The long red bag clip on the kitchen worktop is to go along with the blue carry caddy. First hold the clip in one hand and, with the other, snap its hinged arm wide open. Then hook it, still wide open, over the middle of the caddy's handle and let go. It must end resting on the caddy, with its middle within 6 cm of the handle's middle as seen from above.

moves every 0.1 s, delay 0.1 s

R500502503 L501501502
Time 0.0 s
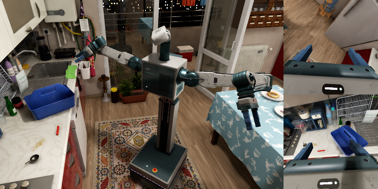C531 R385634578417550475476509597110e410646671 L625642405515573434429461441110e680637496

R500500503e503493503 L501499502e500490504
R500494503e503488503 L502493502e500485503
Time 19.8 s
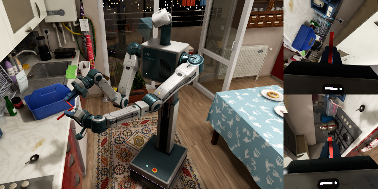C531 R398652472432540438525592531010e466706548 L403657452413507548476408469011e518666486

hold
hold
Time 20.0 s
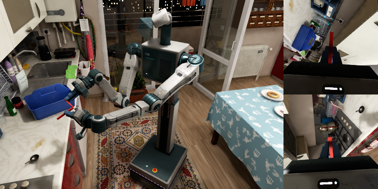C531 R398652472432540439526591531010e467706547 L403657452413507548475408469011e518666486

R502499501
L502501500499499500529
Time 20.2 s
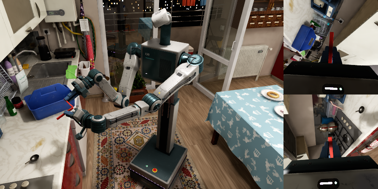C531 R398652472431540439526591531010e467706547 L403657452413507548475408469011e518666486

hold
hold
hold
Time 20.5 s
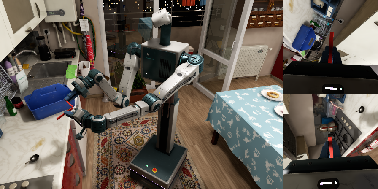C531 R398652472431540439526591531010e467706547 L403657452413507548476408469011e518666487

hold
L501500501500500500500
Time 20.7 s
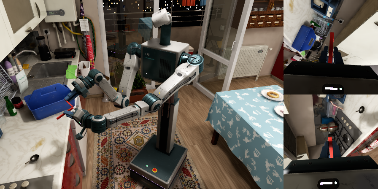C531 R398652472431540439526592531010e467706547 L403658452412508548475408469038e518667487

hold
hold
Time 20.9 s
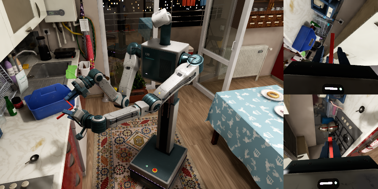C531 R398652472431540439526592531010e467706547 L403658452412508548475408469040e518666486

R498501503 L506499500
R491502508499502500500 L513498498
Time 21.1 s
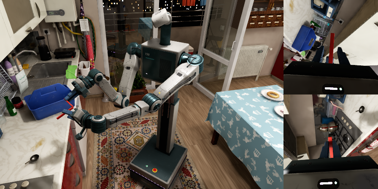C531 R398652472431540439526592531010e466706547 L403658452412507548475408469040e518666486

R481504515497505498500 L524495496
R473506524494510496500 L536492497
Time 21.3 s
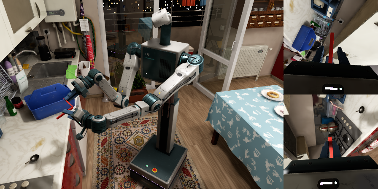C531 R396652473431540439526592530010e464706549 L405657451412508548475408469040e519669487

R468507531491515494500 L544487501
R467507536489519493500 L548485507
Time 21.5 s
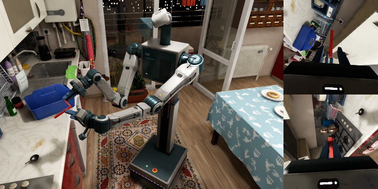C531 R392653477429539442530592526010e459707552 L410656450412508547475408469040e522675487

R467508538488521493500 L549482513
R468508539488521493500 L548481517
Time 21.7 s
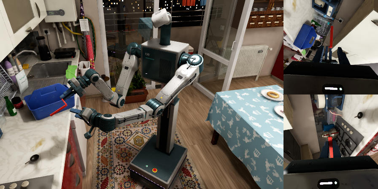C531 R386654482425539447536592516010e455708556 L418653451412508547475408469040e525681489

R468510538488522493500 L543482518
R469510538488522493500 L535485516
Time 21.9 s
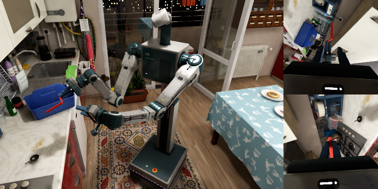C531 R381656488420539454541591506010e452709560 L425650453412508547475408469040e528687491

R469511538488522493500 L525489513
R469511538487522493500
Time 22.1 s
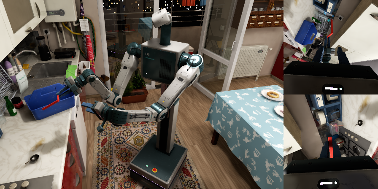C531 R377657493417539459544590497010e450709562 L429648455412508547475408469040e529688492

R470511538487522493500 L507497504
R470511538487522494500
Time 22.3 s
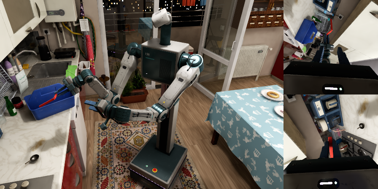C531 R370659500414540468547587483010e444709568 L433647457412508547475408469040e530690493

R471511538488522494500
R472512538488522494500
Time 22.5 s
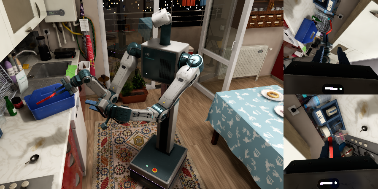C531 R367660505413541474547584474010e442709569 L433647457412508547475408469040e530690493

R472511538487522495500
R473511538487522495500
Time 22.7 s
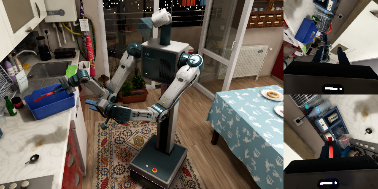C531 R361663512411543484546580460010e437708575 L433647457412508548475408469040e530690493

R473512538487522495500
R474512538487522495500
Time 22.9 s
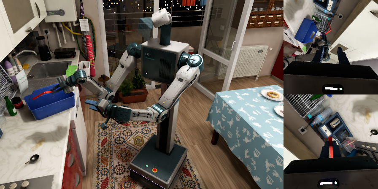C531 R357664517411544490543576452010e435708577 L433647457412508548475408469040e530690492

R475512537487522495500
R476512537488522495500
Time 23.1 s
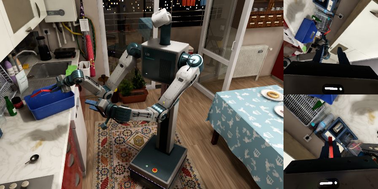C531 R351667524412547499537570439010e429706582 L433647457412508548475408469040e530690492

R477512537488522496500
R477513537488522496500
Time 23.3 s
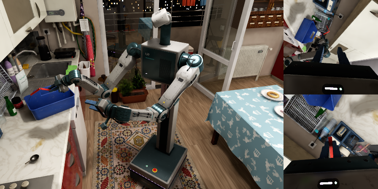C531 R347669530413549507531564430010e426704586 L433647457412508548475408469040e530690492

R478513536487522496500
R478513536487522496500
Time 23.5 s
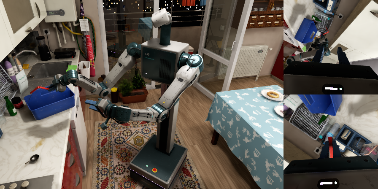C531 R344670534415551512526560424010e424703587 L433647457412508548475408469040e530690492

R479513536488523496500
R479513536488523496500
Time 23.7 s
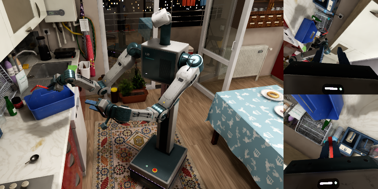C531 R339673541419555520515552416010e420700592 L433647457412508548475408469040e530690492

R480513536488523497500
R480512535487522497500
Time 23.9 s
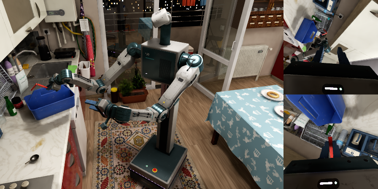C531 R336675547423558526505547412010e417697595 L433647457412508548475408469040e530690492

R480512535487522498500
R480511535487522499500
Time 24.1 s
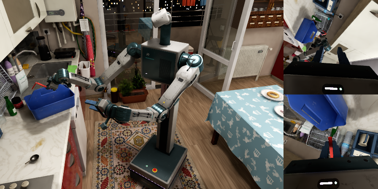C531 R332677553428561531494540409010e414695598 L433647457412508548475408469040e530690492

R481511535487522500500
R482510535487523501500
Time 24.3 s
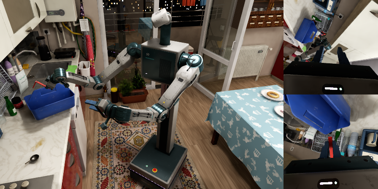C531 R329679558432564536483534407010e412693601 L433647457412508548475408469040e530690492

R483510535487523502500
R483510534488523503500
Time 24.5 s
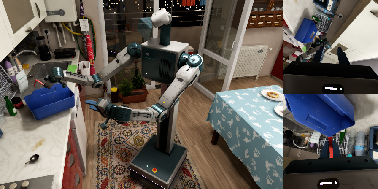C531 R326680562435566538475529408010e411691602 L433647457412508548475408469040e530690492

R484509534488522504500
R485509534488522504500
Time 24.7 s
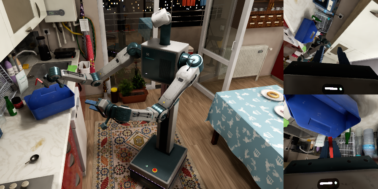C531 R323682569441569543459520411010e408688606 L433647457412508548475408469040e530690492

R486509534489522505500
R487509534489522506500
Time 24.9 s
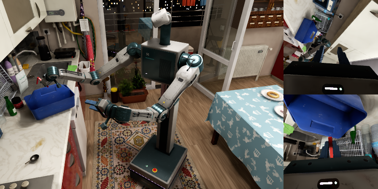C531 R321683573444570544451515414010e407687608 L433647457412508548475408469040e530690492

R489513531491521506500
R492520525492517506500
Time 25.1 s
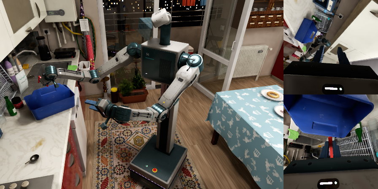C531 R318685580448571547438507422010e405685612 L433647457412508548475408469040e530690492

R495532518495513504500
R498543510
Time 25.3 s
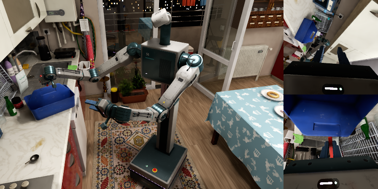C531 R316689584451572549431502428010e406685614 L433647457412508548475408469040e530690492

R500547505
R501543502
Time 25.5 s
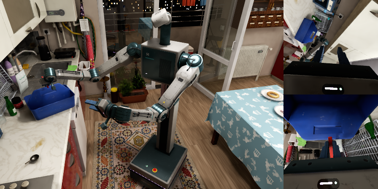C531 R315696585452572550427500431010e407687614 L433647457412508548475408469040e530690492

R502531501
hold
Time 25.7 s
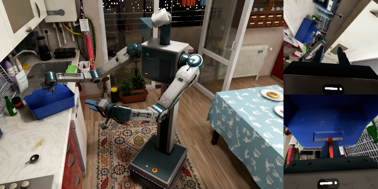C531 R315701585452572551427500431010e408688615 L433647457412508548475408469040e530690492

hold
hold
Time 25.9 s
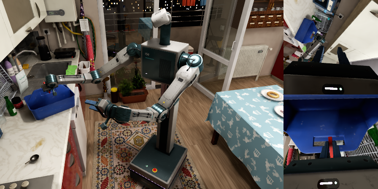C531 R315705586452572551427500431010e409690615 L433647457412508548475408469040e530690492

R502500500
hold
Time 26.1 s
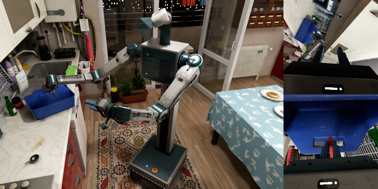C531 R315706585452572551427500431010e409690615 L433647457412508548475408469040e530690492

hold
hold
R501499501
L501500501
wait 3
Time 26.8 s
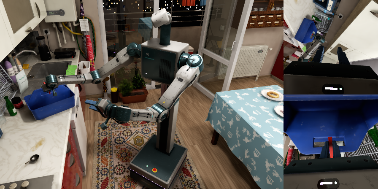C531 R315705586452572551427500431010e409689615 L432647457412508548475408469040e530690492

L502501500
R502502499
R503504499
R504506498
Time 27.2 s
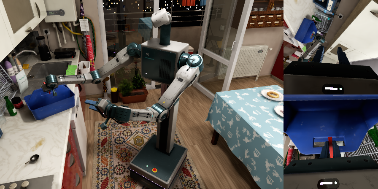C531 R315706585452572551427500431010e409690615 L432647457412508548475408469040e530690492

R504506498
R504507498
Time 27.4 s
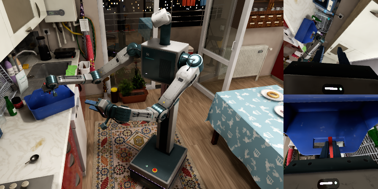C531 R316707585452572551427500431010e409690615 L432647457412508548475408469040e530690492

R503507498
R503507498
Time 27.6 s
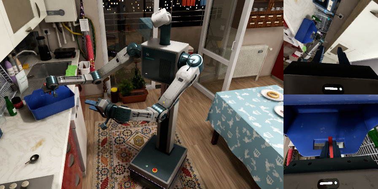C531 R316708585452572551427500431010e410691614 L432647457412508548475408469040e530690492

R502507499
R502507500
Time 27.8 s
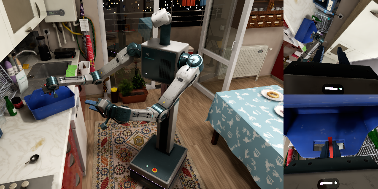C531 R316709584452572551427500431010e410691614 L432647457412508548475408469040e530690492

R502508500
R502508500
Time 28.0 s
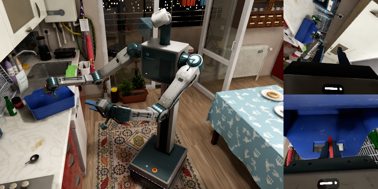C531 R316710584452572551427500431010e410692614 L432647457412508548475408469040e530690492

R502508500
R502498501
